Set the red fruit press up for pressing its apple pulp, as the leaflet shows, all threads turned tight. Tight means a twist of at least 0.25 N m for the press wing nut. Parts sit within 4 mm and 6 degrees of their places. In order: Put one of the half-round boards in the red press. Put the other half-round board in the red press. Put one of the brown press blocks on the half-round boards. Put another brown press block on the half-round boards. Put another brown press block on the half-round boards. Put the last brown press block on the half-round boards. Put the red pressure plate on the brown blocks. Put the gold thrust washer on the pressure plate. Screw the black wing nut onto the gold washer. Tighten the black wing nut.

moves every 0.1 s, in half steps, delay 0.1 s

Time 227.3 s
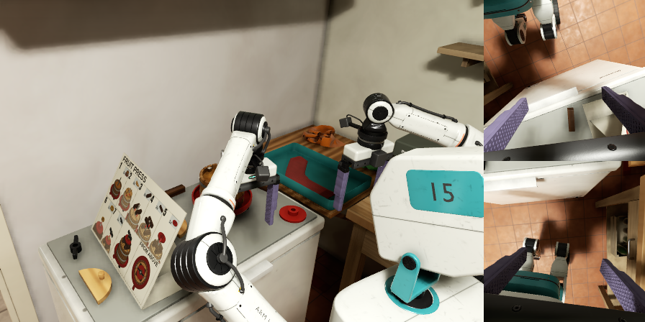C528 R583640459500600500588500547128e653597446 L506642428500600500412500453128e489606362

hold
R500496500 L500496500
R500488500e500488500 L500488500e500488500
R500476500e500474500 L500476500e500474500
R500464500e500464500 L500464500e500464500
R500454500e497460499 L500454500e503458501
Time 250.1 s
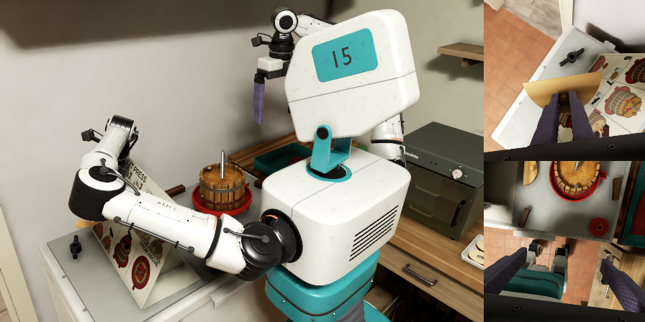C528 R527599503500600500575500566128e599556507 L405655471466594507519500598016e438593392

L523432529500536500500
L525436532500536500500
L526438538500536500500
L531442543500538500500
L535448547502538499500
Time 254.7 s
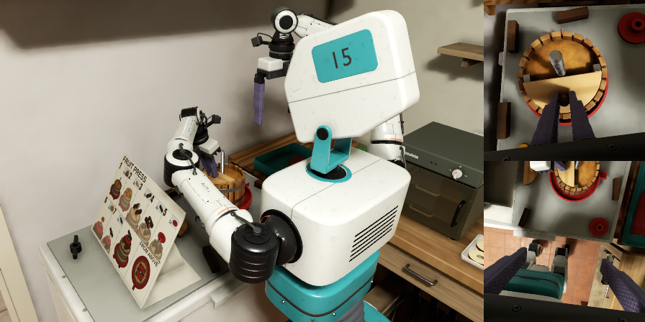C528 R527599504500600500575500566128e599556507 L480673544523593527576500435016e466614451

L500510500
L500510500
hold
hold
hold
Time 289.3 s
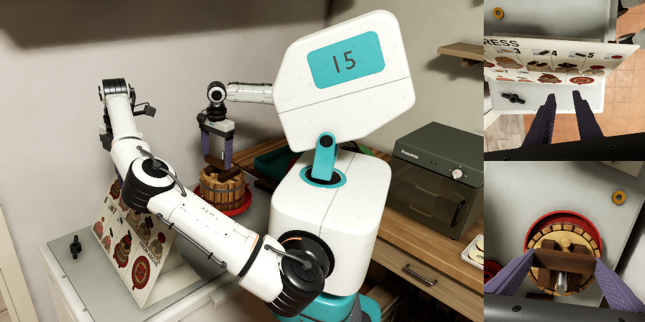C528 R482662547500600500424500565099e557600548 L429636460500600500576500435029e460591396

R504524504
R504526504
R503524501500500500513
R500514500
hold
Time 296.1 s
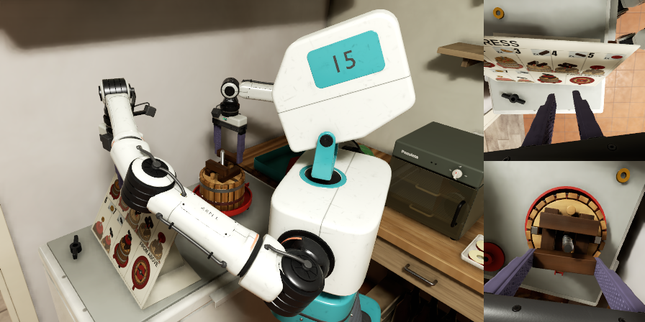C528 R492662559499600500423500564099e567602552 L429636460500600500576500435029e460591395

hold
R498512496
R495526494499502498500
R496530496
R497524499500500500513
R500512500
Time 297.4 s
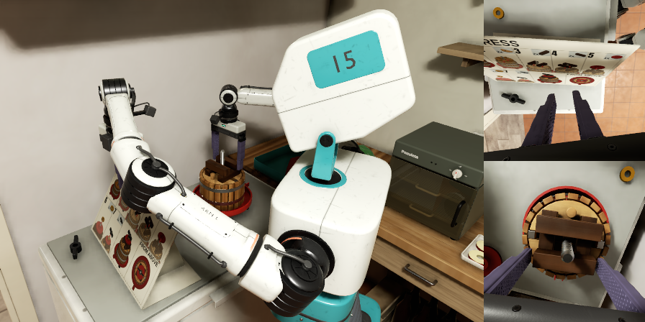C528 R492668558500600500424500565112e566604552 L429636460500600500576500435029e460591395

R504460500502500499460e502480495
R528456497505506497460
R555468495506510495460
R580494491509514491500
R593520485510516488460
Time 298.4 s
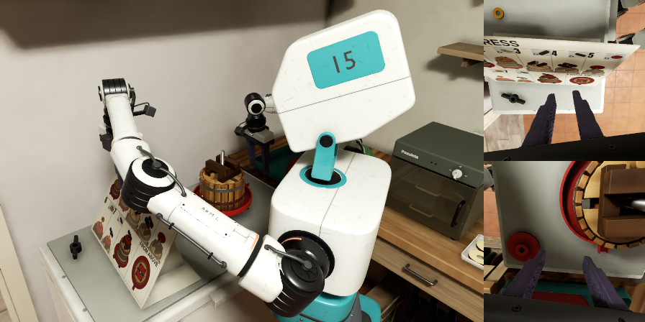C528 R524671551514598512439499579064e588608553 L429636460500600500576500435029e460591396

R573560463506516486500
R571560464506516486500
R571562467507514487500
R566566471504512491500
R561566474501508493500
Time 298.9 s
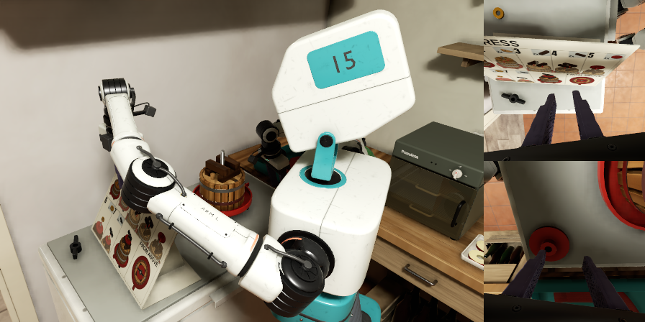C528 R546690542528595517452499588064e599619552 L429636460500600500576500435029e460591396

R548556480
R532544488
R515524495500500500500
hold
R500500500
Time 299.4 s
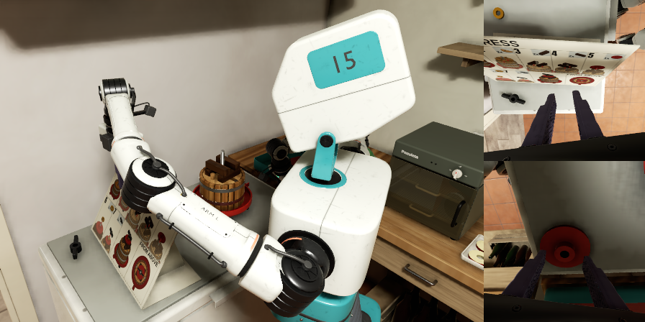C528 R554700539530594516453500588064e604622551 L429636460500600500576500435029e460591396

hold
R501504502
R506518504
R510532506
R510536506
R509532504
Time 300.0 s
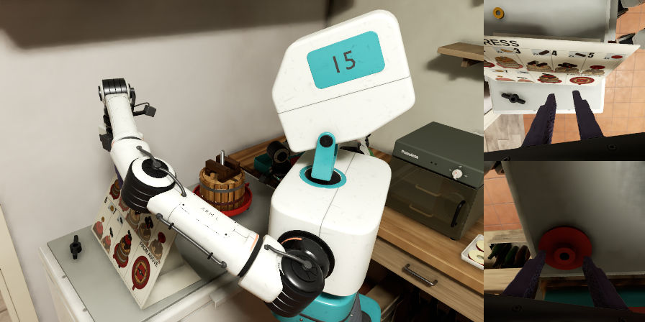C528 R555703540530594516453500588064e605623550 L429636460500600500576500435029e460591396

R508520503
hold
hold
R498498501500500500466
hold
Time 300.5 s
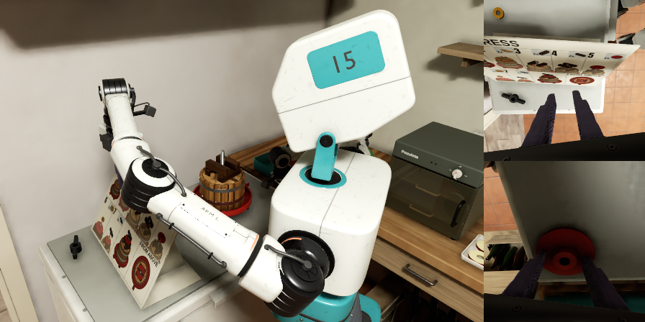C528 R556708540530594516453500588064e605624550 L429636460500600500576500435029e460591396

R500500500
hold
hold
hold
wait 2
R493476499500496500490
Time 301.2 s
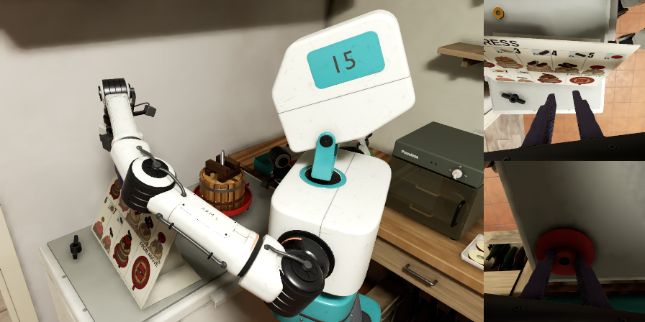C528 R556708540530594516453500588038e605624550 L429636460500600500576500435029e460591396

R482448500500490500500
R465426502500480500500
R450412503500474500500
R443406506502470499500
R442408509502470499500
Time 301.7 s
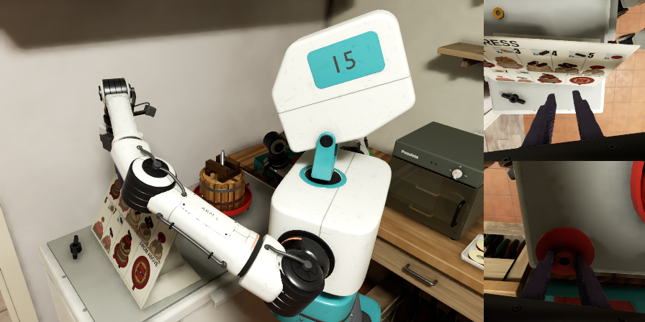C528 R546688541526594521437500577037e599619552 L429636460500600500576500435029e460591396

R442410509500470500500
R440412510500470500500
R438414511503468501500
R437414512503468501500
R435414513500470500500e452454497
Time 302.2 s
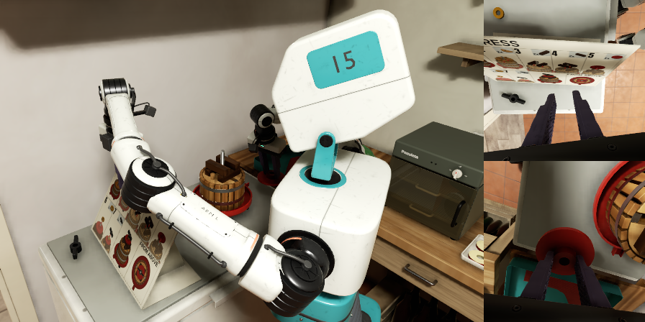C528 R530664543519594529417500555037e585609553 L429636460500600500576500435029e460591396

R432416512500470500500e455440491
R428420514501470502500e460428482
R425426515503470501500e461424475
R418434519503470501500e453440477
R411448523501468502500e445460480
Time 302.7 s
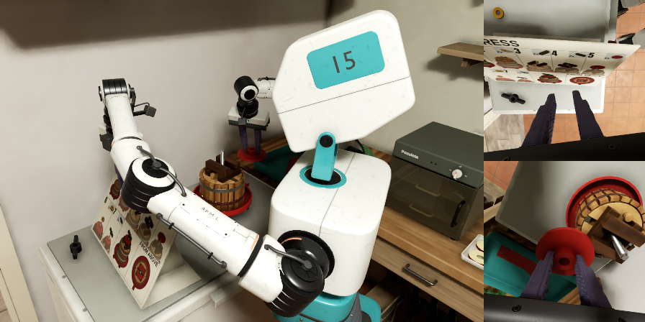C528 R511646547511594532405501532037e576594550 L429636460500600500576500435029e460591396

R405472525501468502500e440478483
R406494527501470502500e442492487
R428514525501476502500e456502493
R455526522503482501500
R479520513
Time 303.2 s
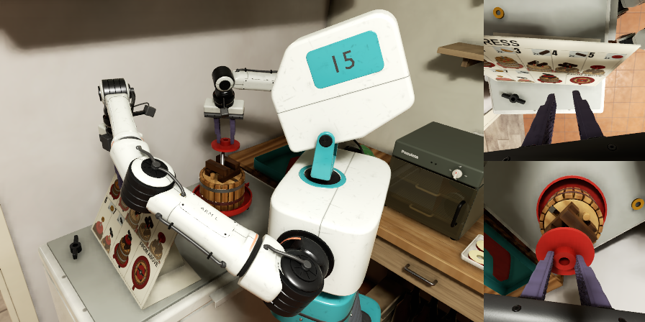C528 R489643553503594534400500506037e561589545 L428636460500600500576500435029e460591396

hold
hold
hold
hold
hold
R502504499
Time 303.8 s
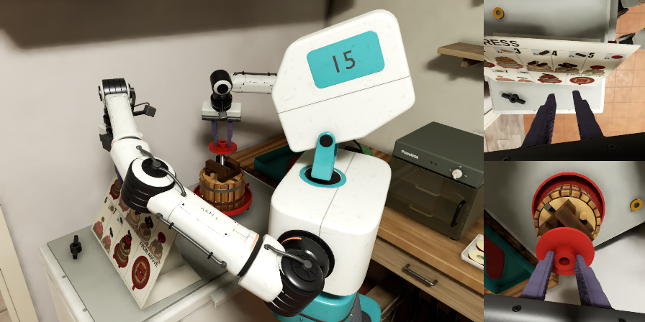C528 R487645554501594534400500504037e559590545 L429636460500600500576500435029e460591396

R501512497
R501516497
R499516498
R500520500
R500526500
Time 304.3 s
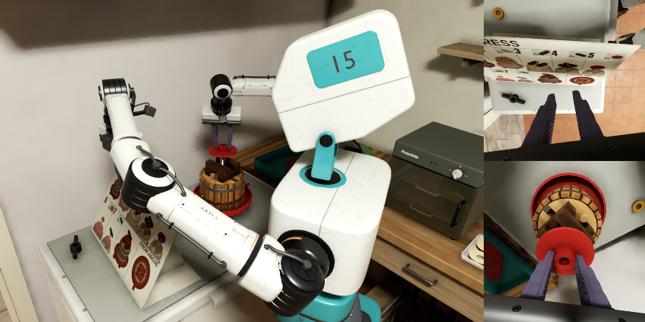C528 R487649554502594534400500504037e559591546 L429636460500600500576500435029e460591396

R502534499
R501536497
R501530497
R502522499500498500517
R500510500e504498500
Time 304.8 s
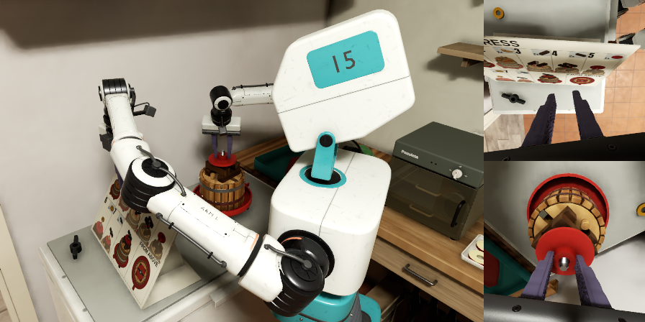C528 R487658554502594534400500504037e559595548 L429636460500600500576500435029e460591396

hold
hold
hold
hold
R501478497
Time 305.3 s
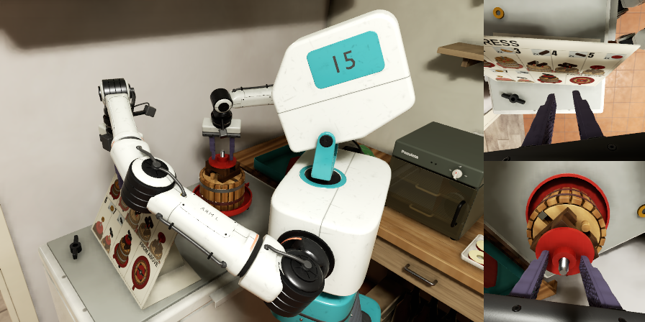C528 R487660554501594535400500503054e560595548 L429636460500600500576500435029e460591396

R496454493500498500506
R481444471500486500500
R461452450500474500500
R435480446500466500500e455480478
R413514452500464500500
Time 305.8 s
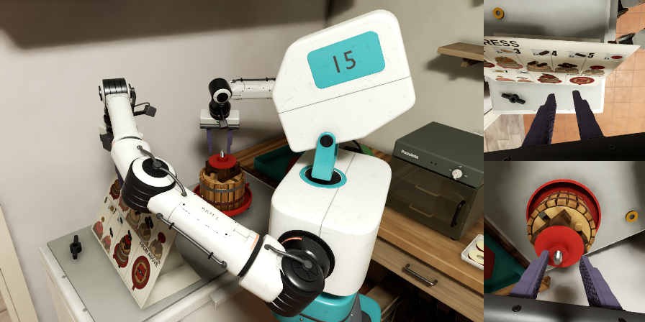C528 R481648546496594534401500489060e554590544 L429636460500600500576500435029e460591396

R407542466500464500500
R408558481498462501500
R412570490498462501500
R418576497501462502500e451536487
R421582499501462502500e456542488
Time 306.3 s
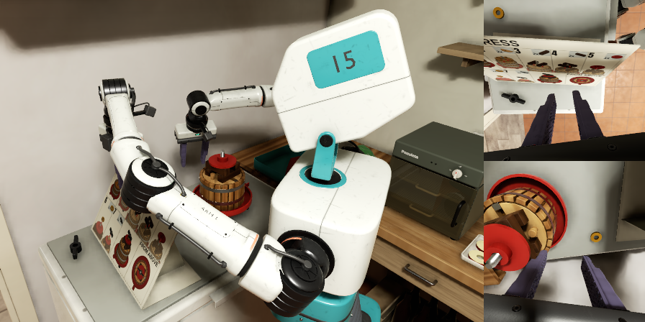C528 R457662538486594530410501456060e537597538 L429636460500600500576500435029e460591396

R426584504501462502500e459548489
R434590506499462503500e464550491
R440594510499462503500
R448596513501464502500
R456594515501466502500
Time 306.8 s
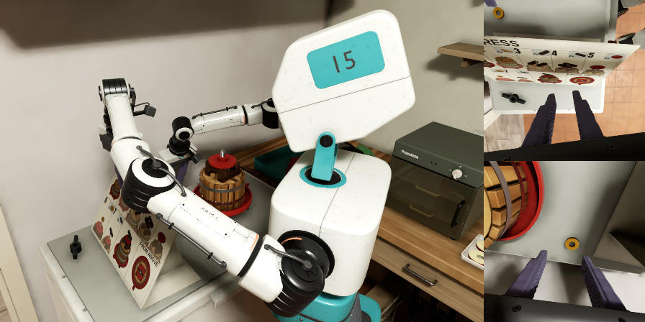C528 R440684539477594524429500429060e529608535 L429636460500600500576500435029e460591396

R467578514501472502500
R479558513501480502500
R490530507
R497510504
hold
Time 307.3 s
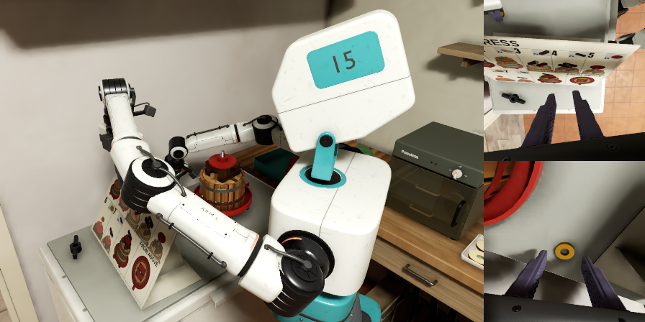C528 R432702541472594518446500416060e524621533 L429636460500600500576500435029e460591395

hold
hold
hold
R495516503
R492534506
R490540507
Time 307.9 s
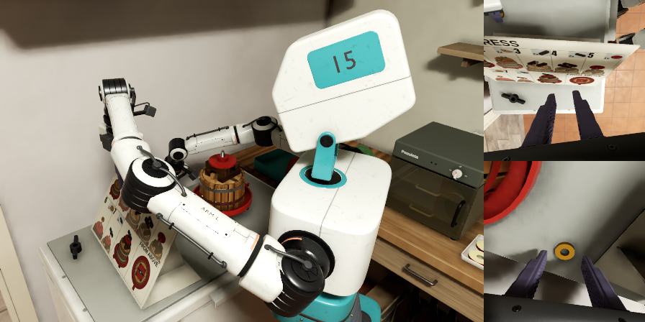C528 R431706542472594518446500416060e523624532 L429636460500600500576500435029e460591396

R490532507499498503500
R493518504
R498506501500500500500
hold
R500498500500500500468
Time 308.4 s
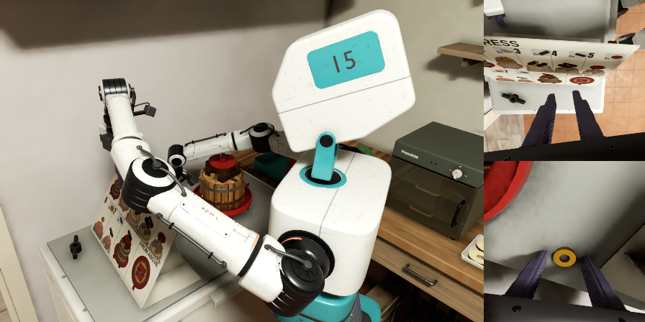C528 R429710543471594518447499415060e521627530 L429636460500600500576500435029e460591396

hold
hold
R500500500
hold
hold
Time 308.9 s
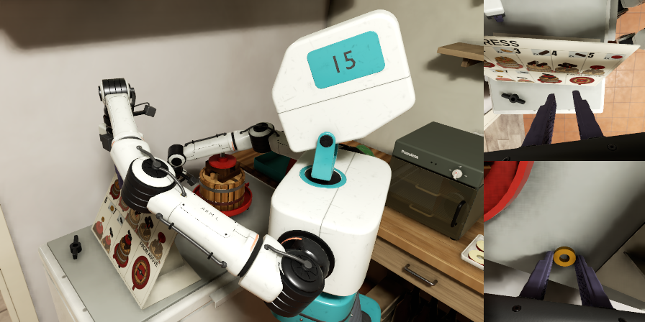C528 R429710543471594518447499415037e522627530 L429636460500600500576500435029e460591396

hold
hold
R505476497502502499500e504474504
R513448495502506499500
R526422494502518499500
R537412493500530500500
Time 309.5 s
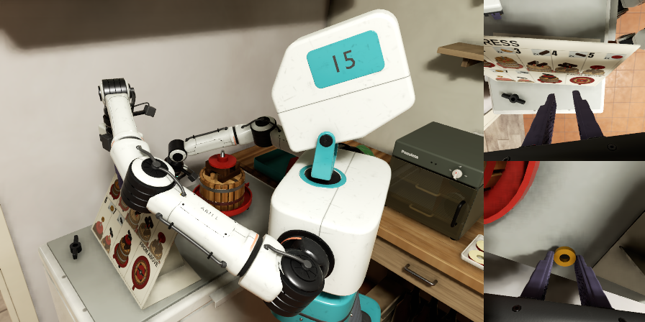C528 R432703542472594520444500417037e523622532 L429636460500600500576500435029e460591396

R545406495500534500500
R552406501499536498500e530440514
R556408505499536498500e530442512
R559410506499536498500e534446510
R562414511499536498500e536450509
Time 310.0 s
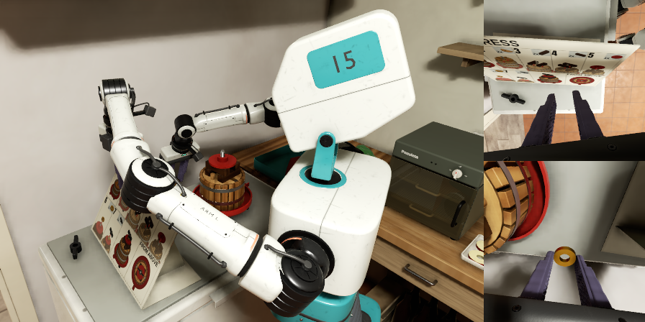C528 R445677543479594528420500440037e531606537 L429636460500600500576500435029e460591396

R565416514499538498500
R570420514499538498500
R574422514499536498500
R578426517499536498500
R582434517499536498500e549468509
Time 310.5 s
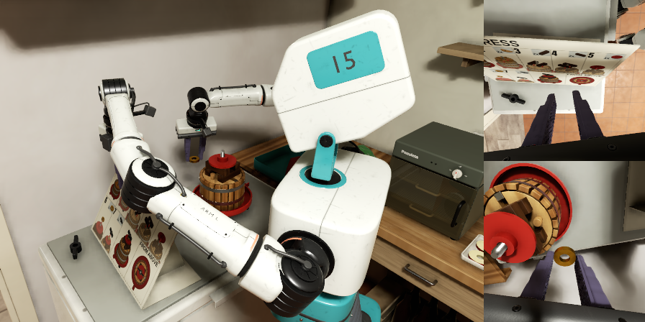C528 R464655547489594533405500470037e543595540 L429636460500600500576500435029e460591396

R590448519499536498500e555474512
R592464523501536497500e559486515
R575492525501530497500
R551512521499522498500
R527512513499512498500
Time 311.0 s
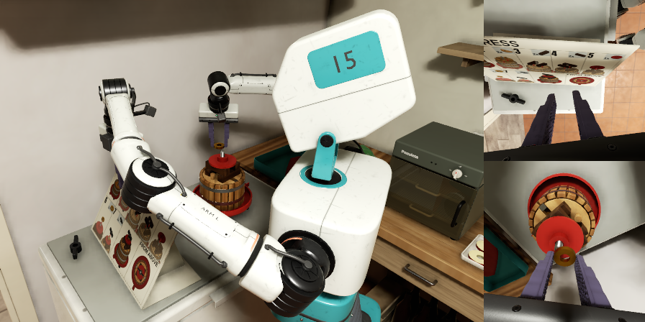C528 R485646553500594535400500500037e557590545 L429636460500600500576500435029e460591395

R509504504
hold
hold
R498508501501500502500
R498514501
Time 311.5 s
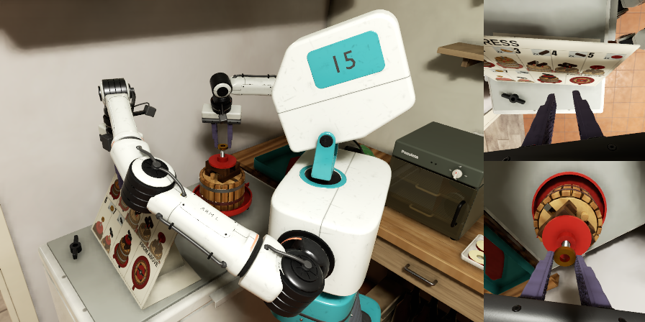C528 R487648554502594535400500504037e559591546 L429636460500600500576500435029e460591396

R500518500
R500518500
R500520500
R500524500
R500524500
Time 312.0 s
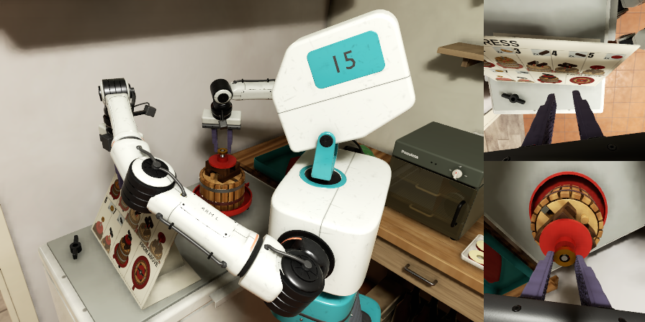C528 R487653554501594535400500504037e560593547 L429636460500600500576500435029e460591396

R500520500498500501515
hold
R500502500500500500500
R500502500
hold
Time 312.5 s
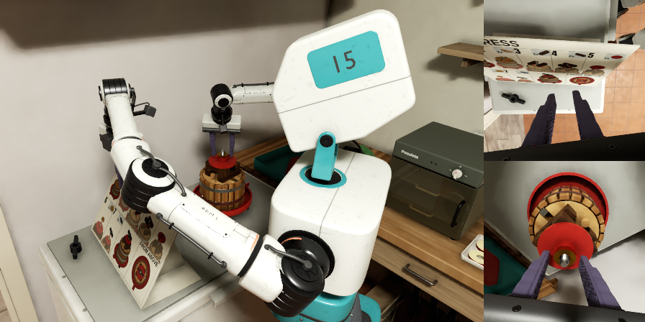C528 R487656554501594534400500504052e560595548 L429636460500600500576500435029e460591396

hold
hold
R500480500
R502460495e503480492
R510458470493500499500e510478493
R521470444485500501500
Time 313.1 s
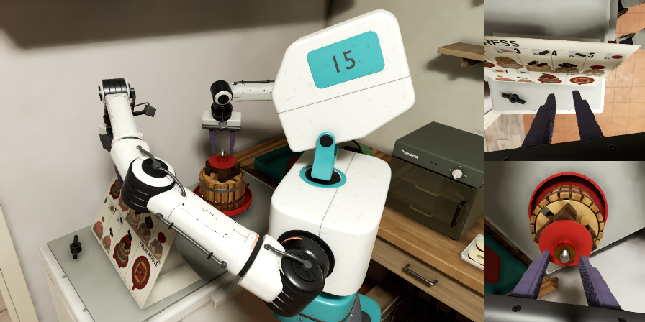C528 R488651553501594534400500504052e560592546 L429636460500600500576500435029e460591396

R534492425476500501500
R542514414470500502500
R546528414467500501500
R545536419469500500500e541526515
R537536435476500501500e534520510
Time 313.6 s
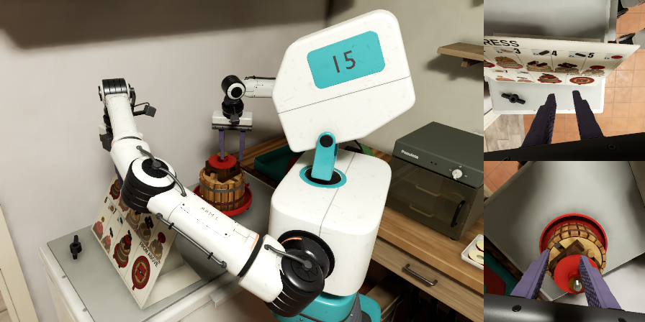C528 R498652532500600510400500503052e570596550 L429636460500600500576500435029e460591396

R528528453485500501500
R516516474
hold
hold
hold
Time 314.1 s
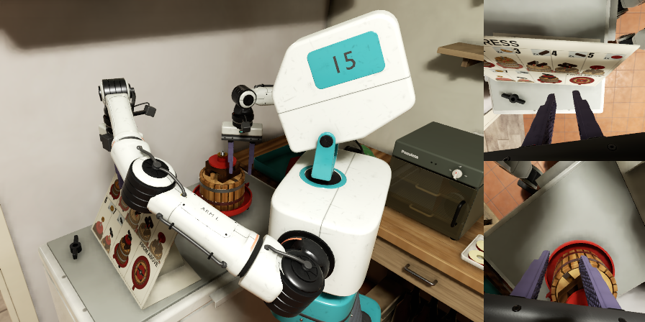C528 R504657524499600501400499503052e573598551 L429636460500600500576500435029e460591396

hold
hold
B500500495
B500500488
B500500479
R501500502 L501500502 B500500471
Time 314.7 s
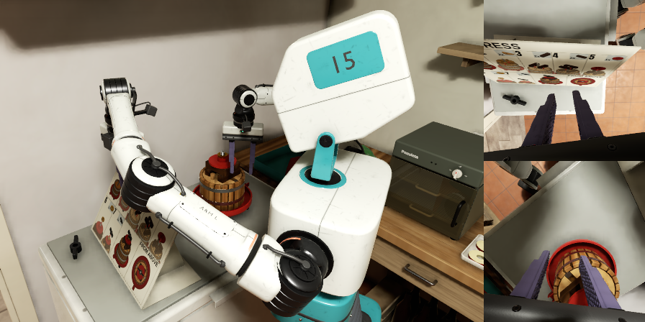C528 R505657525500600501400500505052e575598551 L429636462500600500575500433029e460591397

B500500463
R503500501 L501500502 B500500455
B500500448
B500500442
L501500502 B500500437
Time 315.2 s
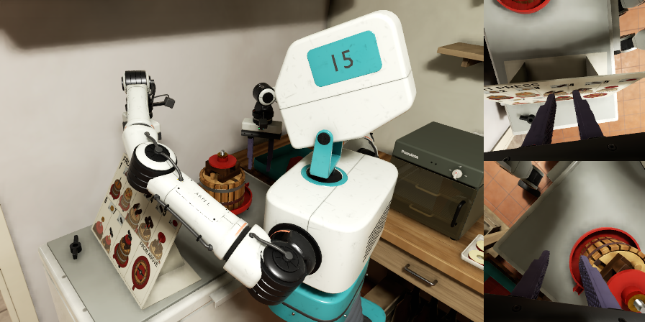C528 R525657533500600501403500522052e602598546 L439636485500600500562500421029e458591419

B500500432
B500500427
B500500424
R503500501 B500500422
B500500420
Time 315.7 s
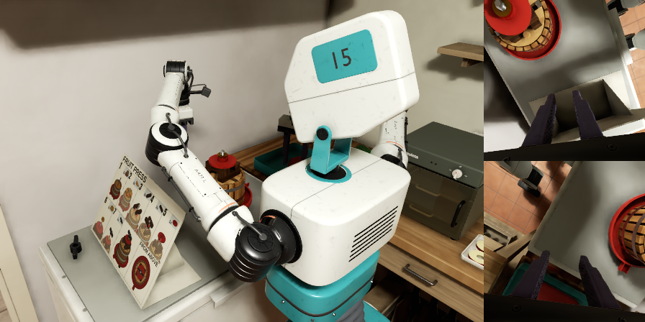C528 R558657539500600501412499548052e636599530 L462636517500600500538500408029e463591448

B500500419
B500500419
B500500421
B500500423
L500500500 B500500426
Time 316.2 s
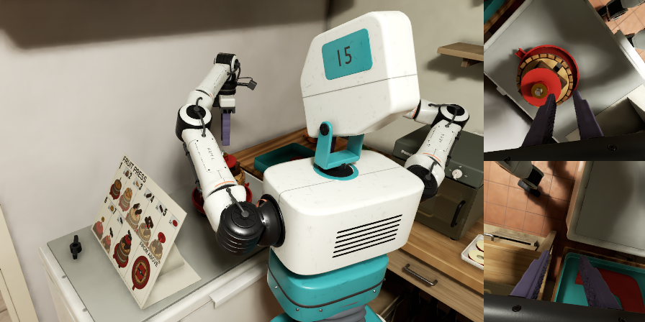C528 R596657535500600501431499573052e667599502 L498636543500600500508500400029e477591477

B500500430
B500500435
R498500501 B500500440
B500500446
B500500453
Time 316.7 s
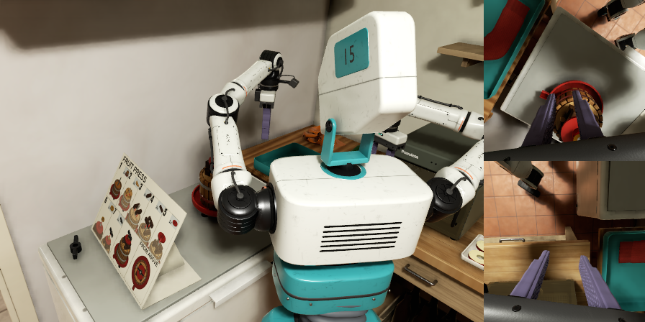C528 R622657524500600501450499587052e682599480 L528636555500600500485500401029e491591493

B500500461
L497500499 B500500468
R498500501 B500500476
B500500485
R496500502 L498500501 B500500493
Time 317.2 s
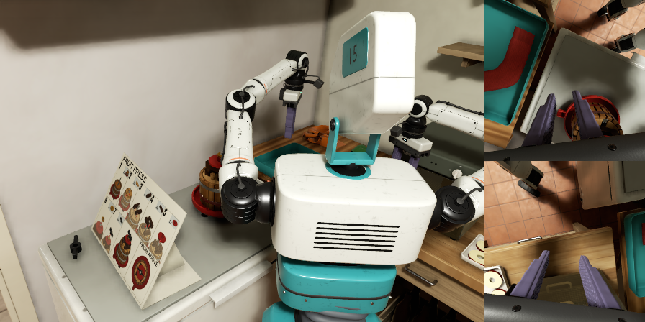C528 R637657515500600501463499593052e690598461 L549636558500600500470500405029e503591504

hold
L498500501
hold
R502500499
hold
hold
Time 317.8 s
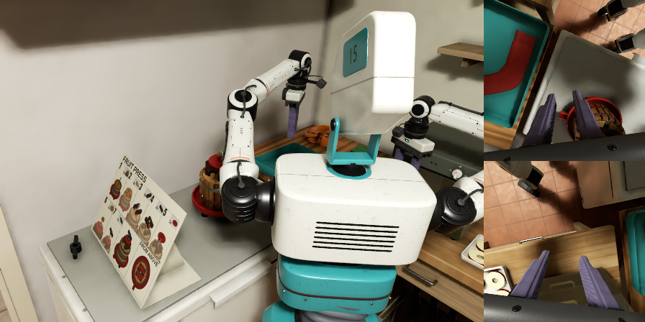C528 R638657514500600500464500593052e690598461 L550636558500600500470500405029e503591504

L473490496500492500500
L445482492500484500500
L419478487500478500500
L405480485500474500500e413482479
L399484481500472500500e408480468
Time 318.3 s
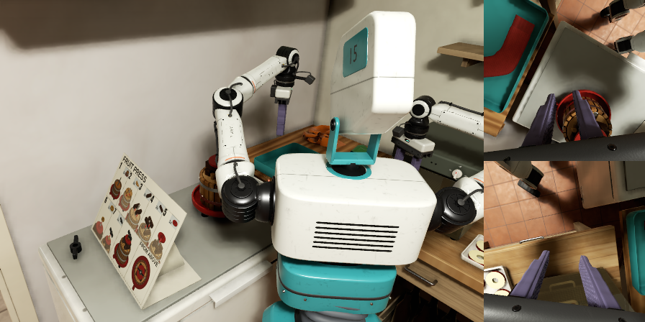C528 R638657514500600501464500593052e690598461 L533632555500600500485500401029e487588501

L396490481500472500527e414488467
L397494482498472501500e421498468
L395496483498472501500e427492463
L395500483498472501500e432494458
L397502482500472500500e435504459
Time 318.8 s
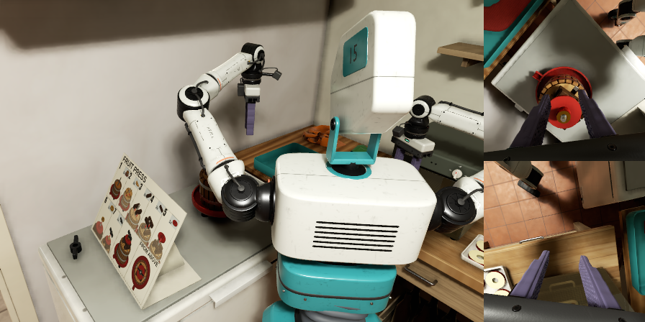C528 R638658514500600500464500593052e690598461 L505631550500600500512500401056e465586490

L397502482500472500500
L395502483498470501500
L396502485498470501500
L396502485499472503500
L395502483501472502500
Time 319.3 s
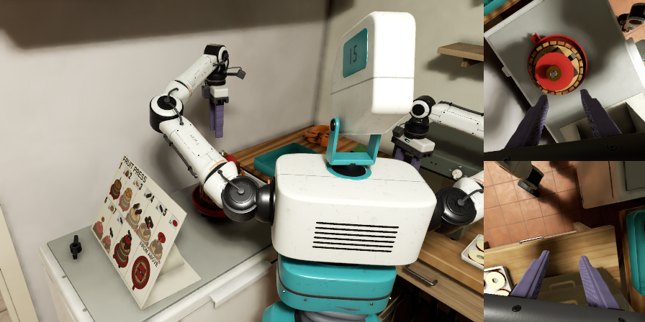C528 R638657514500600501464500593052e690599461 L476631545500600500539500408056e450591479

L395502483500472500500
L395502483498472501500e470508468
L397502482499472503500
L398500480501472502500
L397502478500472500500
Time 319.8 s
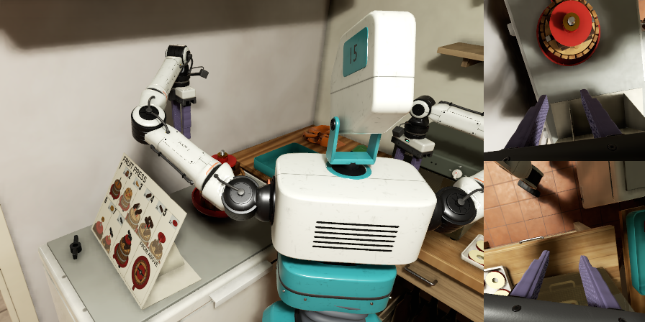C528 R638657514500600501464500593052e690598461 L447632539500600500563500422056e442594470

L396504476498472501500
L397506473499472503500
L401508472501472502500
L401510467501472502500
L403518464499472503500
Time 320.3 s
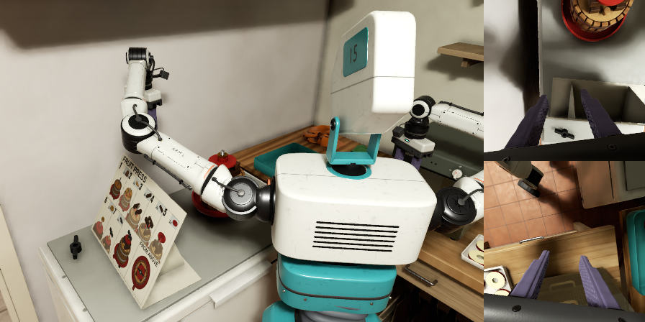C528 R638657514500600501464500593052e690598461 L419633530501600500581500442056e437598465

L408524459499470503500
L414534454499472503500
L418542449500472500500
L427552447500472500500
L435560446499472503500
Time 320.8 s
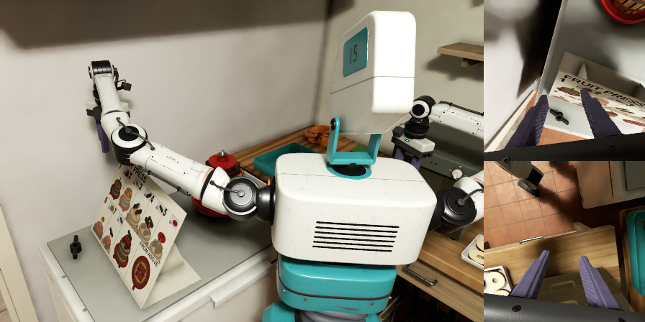C528 R638657514500600501464500593052e690598461 L398642518501600500593499464056e433603459

L444568446499472503500
L452574444500472500500
L457578446500472500500
L461582446500470500500
L467584447500470500500
